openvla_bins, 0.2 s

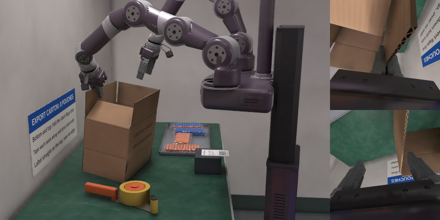R -91 -162 1855, -30 87 39, -32 29 -90, 94. L -272 -67 1719, 13 65 75, -94 -15 30, 7. Base. Camera 658, 0 -97 -23

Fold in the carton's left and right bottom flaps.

123 136 108 114 135 103 255 126 136 130 126 128 121 0 128 128 128
